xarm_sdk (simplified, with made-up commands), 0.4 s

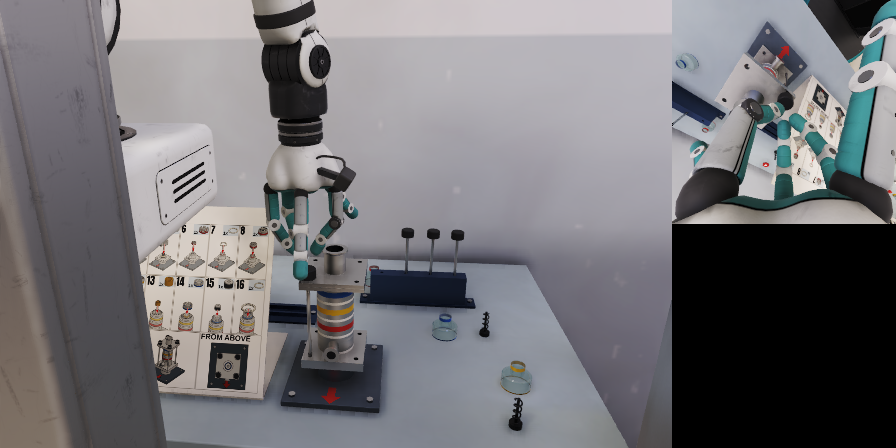R 343 -167 247, 2 -2 -100, 21 98 -1, 11, tips 0 -13 147, 111 -36 131, 9 12 147, -8 11 147, -111 -36 131. Base. Camera -326 -287 520, 94 11 -34, 11 -99 -1
arm.set_servo_cartesian([343.1, -167.3, 247.4, -179.1, 1.4, 168.0])
arm.set_gripper_position(61)
arm.move_thumb(0.0, -12.9, 146.7)
arm.move_index(111.5, -36.0, 130.6)
arm.move_middle(8.5, 11.6, 147.2)
arm.move_ring(-8.1, 11.2, 147.4)
arm.move_little(-111.4, -36.0, 130.7)
base.move(0.0, 0.0, 0.0)

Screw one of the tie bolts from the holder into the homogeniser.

arm.set_servo_cartesian([341.4, -166.1, 245.8, -176.3, 0.9, 209.7])
arm.set_gripper_position(37)
arm.move_thumb(0.0, -11.0, 145.5)
arm.move_index(112.4, -36.3, 129.5)
arm.move_middle(7.2, 10.2, 146.1)
arm.move_ring(-6.4, 9.6, 145.7)
arm.move_little(-112.5, -36.6, 129.5)
